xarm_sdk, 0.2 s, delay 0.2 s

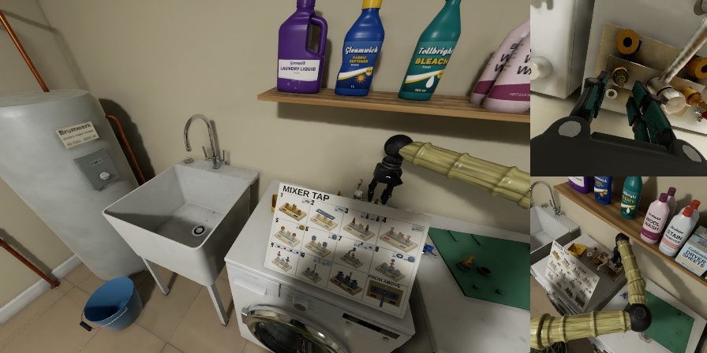R 694 -552 963, -1 0 -100, 46 89 0, 40. Base. Camera 139 -11 1477, 83 -9 -56, -11 -99 0
arm.set_servo_cartesian([694.4, -551.6, 963.3, -179.8, -0.2, 152.9])
arm.set_gripper_position(306)
base.move(0.0, 0.0, 0.0)

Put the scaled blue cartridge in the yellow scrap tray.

arm.set_servo_cartesian([694.1, -552.1, 960.7, -179.8, -0.2, 152.9])
arm.set_gripper_position(2)
